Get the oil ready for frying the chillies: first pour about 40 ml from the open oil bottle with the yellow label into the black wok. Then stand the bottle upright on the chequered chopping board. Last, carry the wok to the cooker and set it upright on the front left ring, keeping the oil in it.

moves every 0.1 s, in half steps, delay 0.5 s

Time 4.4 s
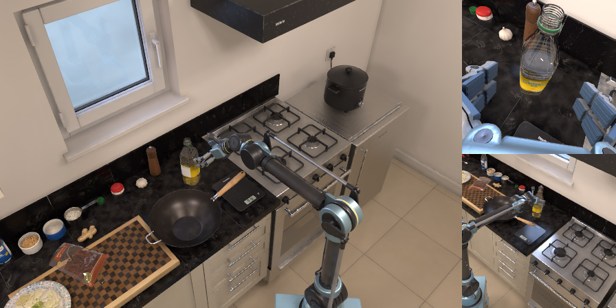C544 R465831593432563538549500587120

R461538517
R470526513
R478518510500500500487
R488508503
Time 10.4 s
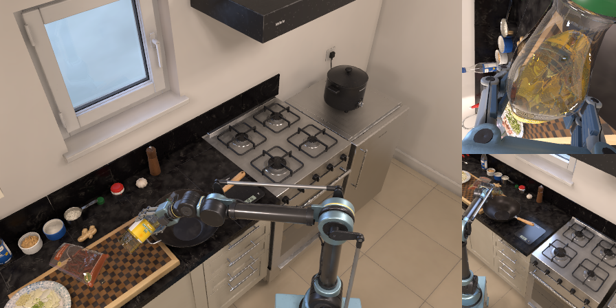C544 R411842504424563514558576471073

R500496496485512504500
R502496496487508505500
R502496496489506504500
R502496496492506503500
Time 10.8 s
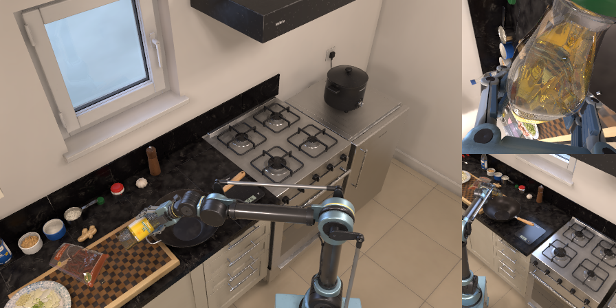C544 R411842504423563513552573455073

R500496496495506502500
hold
hold
hold
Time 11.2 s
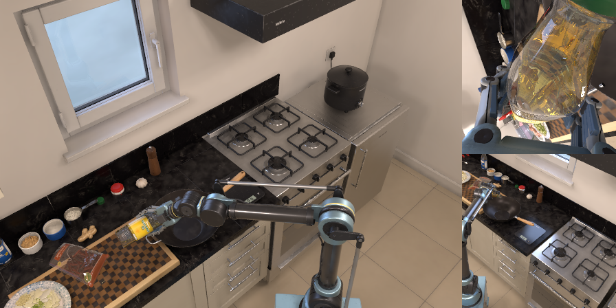C544 R411842504423563513547569445072

hold
hold
hold
hold
